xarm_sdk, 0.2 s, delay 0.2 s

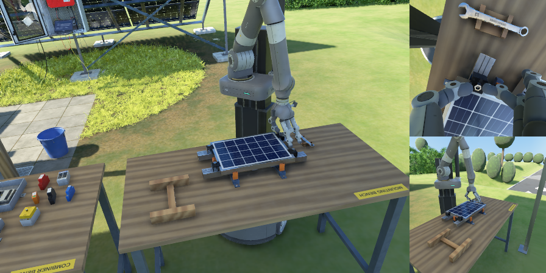R 188 296 86, 0 0 -100, 41 91 0, 18, tips 0 -22 157, 30 101 174, 0 19 160, -30 102 173. Base. Camera 1420 777 869, -67 -53 -51, -58 81 -9
arm.set_servo_cartesian([187.7, 296.0, 85.8, 179.9, 0.0, 155.5])
arm.set_gripper_position(99)
arm.move_thumb(0.0, -21.8, 157.0)
arm.move_index(30.3, 101.3, 173.8)
arm.move_middle(0.0, 19.2, 160.1)
arm.move_ring(-30.3, 102.4, 172.9)
base.move(0.0, 0.0, 0.0)

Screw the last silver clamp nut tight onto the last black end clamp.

arm.set_servo_cartesian([187.5, 296.2, 86.8, 179.9, 0.0, 159.7])
arm.set_gripper_position(129)
arm.move_thumb(0.0, -23.9, 158.0)
arm.move_index(30.3, 121.6, 159.6)
arm.move_middle(0.0, 22.2, 160.1)
arm.move_ring(-30.3, 123.5, 157.9)
base.move(-0.1, 0.0, 0.0)
